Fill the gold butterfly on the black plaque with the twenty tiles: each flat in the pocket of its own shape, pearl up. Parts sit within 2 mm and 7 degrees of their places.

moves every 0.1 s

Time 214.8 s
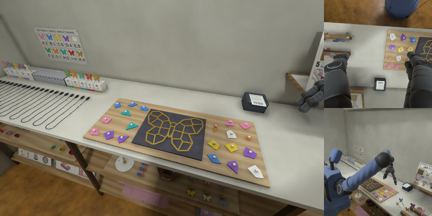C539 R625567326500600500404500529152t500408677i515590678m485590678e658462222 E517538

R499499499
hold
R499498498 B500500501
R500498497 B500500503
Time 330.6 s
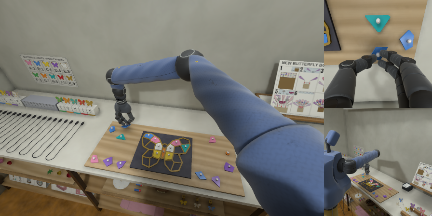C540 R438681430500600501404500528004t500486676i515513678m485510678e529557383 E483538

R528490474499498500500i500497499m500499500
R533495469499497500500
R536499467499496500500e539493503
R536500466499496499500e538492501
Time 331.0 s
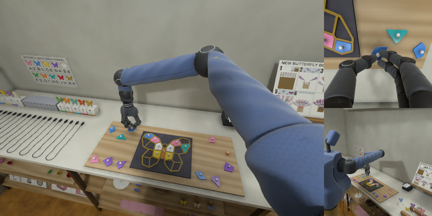C540 R451680418500600501403499524003t500486676i515513678m485509678e548555385 E483538

R535499466499497499500e537496500
R535501465499497500500e540501499
R535497467499497500500
R536500466499497499500
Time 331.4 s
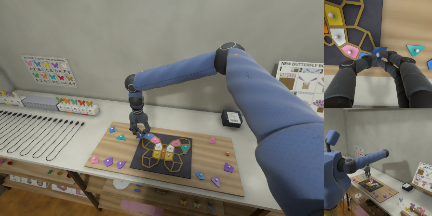C540 R467679403499600501402499519003t500486676i515513678m485509678e566552384 E483538

R536501466499497499500
R534498466499497500500e537500494
R535498466499497500500e535498493
R536499466499496499500e534499492
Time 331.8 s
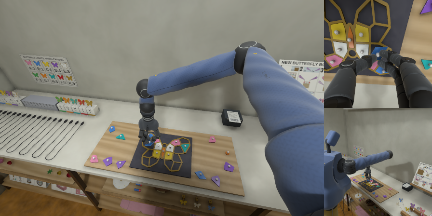C540 R483678389499600501401499515003t500486676i515513678m485509678e582550382 E483538

R535498467499496499500i500497499e535499492
R535500466499497499500e535502491
R535498467499497499500e534500490
R536501466499497499500e536505488
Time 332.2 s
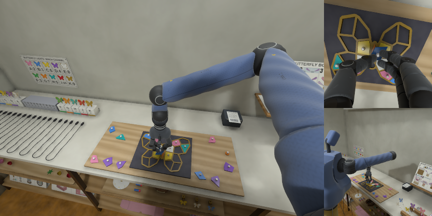C540 R499679374500600501400500509003t500486676i515512678m485509678e597551378 E483538

R535499467499497500500e537502486
R534499467499497500500e534501486
R530498470499497499500
R525500475
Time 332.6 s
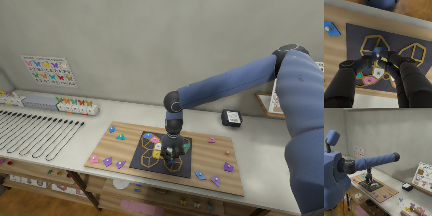C539 R514679360500600500400500505003t500486676i515512678m485509678e612551372 E483538

R516505483500499499500
R508508492500499500500
R502510497
R500508498
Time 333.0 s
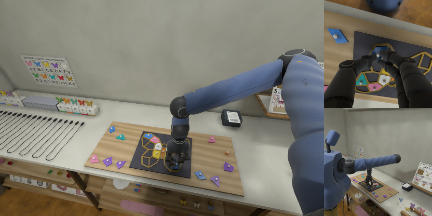C539 R518682356500600500400500503003t500486676i515512678m485509678e616554370 E483538

R499505498
hold
hold
hold
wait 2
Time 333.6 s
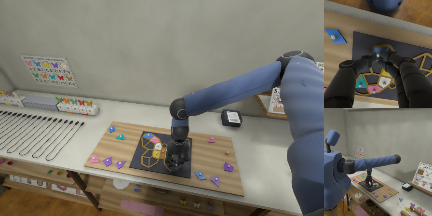C539 R518684356500600500400500503003t500486676i515512678m485509678e616555370 E483538

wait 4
R499499500500499500500
R498500501500496500500
R498501500500496500500
R499501499
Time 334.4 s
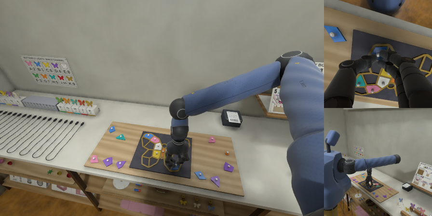C539 R518684356500600500400500499003t500486676i515512678m485509678e616556371 E483538

R499501499
R499502499
R499502499
R500502499
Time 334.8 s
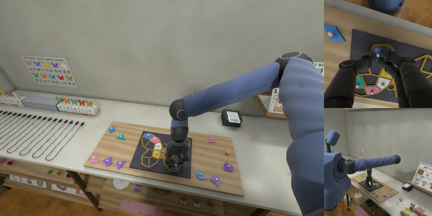C539 R518686357500600500400500499003t500486676i515512678m485509678e615556371 E483538

hold
R499500498
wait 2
Rt500501500
Ri500499500
Rt500499500i500501500m500501500
Rt500498500i500502500m500503500
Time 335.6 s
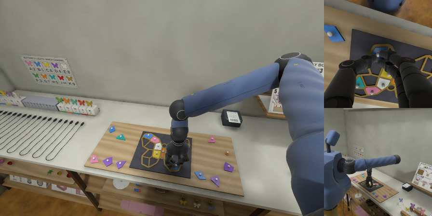C539 R518686357500600500400500499004t500485676i515513678m485510678e615557371 E483538

Rt500496500i500504500m500504500
Rt500497500i500503500m500503500
Ri500503500
Rt500498500
R500498499
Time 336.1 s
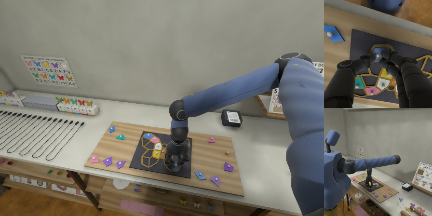C539 R518686357500600500400500499009t500483675i515516677m485513678e615557371 E483538

R500495499t500498501e501496500
R500491499t500500501m500503500
R500485498500499500500
R504482497500497499500
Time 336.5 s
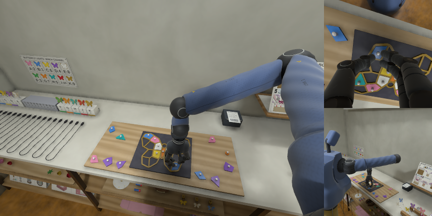C540 R519682356500600500400500498012t500482676i515516677m485515678e616554370 E483538

R515487493500493499500m500502500
R525495489500489500500
R533499486500485500500e538501478
R538499484500483500500e540500474
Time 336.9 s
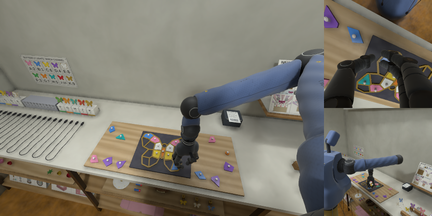C539 R531679352500600500402500479012t500482676i515516677m485517678e627552364 E483538

R539498484500482499500e541501472
R539498484500482499500e542502469
R538499484500482500500e544503464
R538500484501482500500
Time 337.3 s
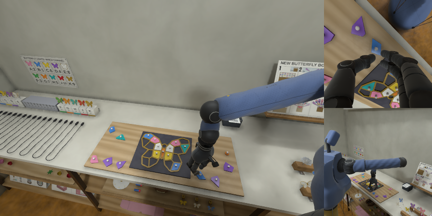C539 R548680345499600500412500453012t500482676i515516677m485517678e645552350 E483538

R538499483500482499500
R538498484500483499500
R534499486500485499500
R527499489500487499500
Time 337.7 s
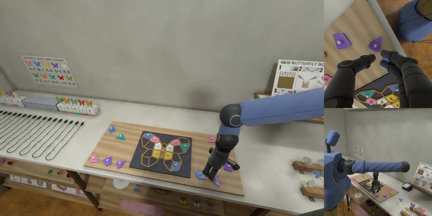C539 R564679339500600501426500433012t500482676i515516677m485517678e662555333 E483538

R517499492500492499500
R507499496500496499500
R502499498
hold
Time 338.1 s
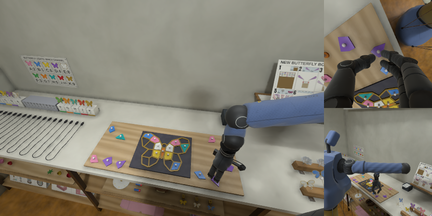C539 R567679338500600500431500428012t500482676i515516677m485517678e666556327 E483538

hold
hold
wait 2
R499503499
R498507499e501500498
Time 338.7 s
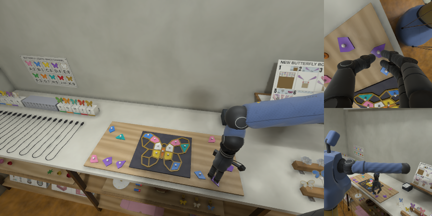C539 R567681338500600500430500428012t500482676i515516677m485517678e666556327 E483538

R498511499e500503501
R499514499e501504501
R499513499e502507498
R499508499e503503498
